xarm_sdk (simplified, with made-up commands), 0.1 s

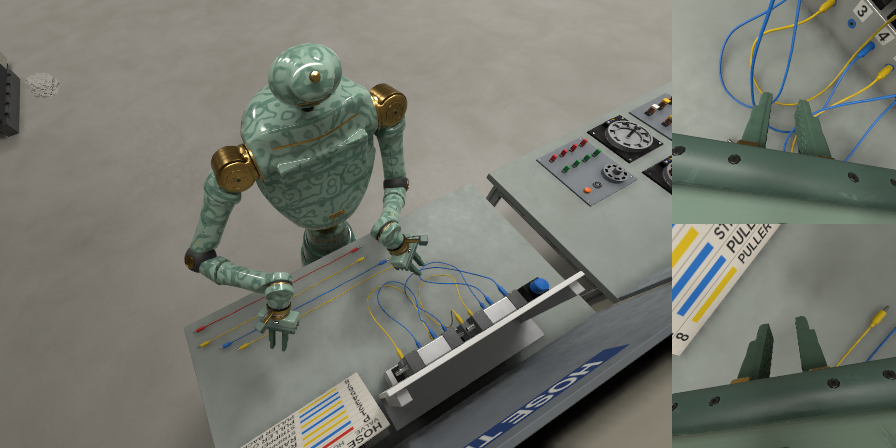R 426 -353 144, 48 -39 -79, -63 -78 0, 26. L 423 158 142, 49 38 -78, 61 -79 0, 26. Base. Camera 673 -214 1132, -47 18 -86, 46 88 -6
right.set_servo_cartesian([425.7, -352.9, 144.2, 179.7, -38.1, -39.0])
right.set_gripper_position(198)
left.set_servo_cartesian([423.5, 157.8, 142.4, 179.9, -38.4, 37.8])
left.set_gripper_position(198)
base.move(0.0, 0.0, 0.0)

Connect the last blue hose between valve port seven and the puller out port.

right.set_servo_cartesian([425.4, -352.0, 144.6, 179.6, -38.1, -38.9])
left.set_servo_cartesian([424.1, 158.2, 143.2, 179.9, -38.2, 37.7])
base.move(-0.2, -0.2, 0.0)
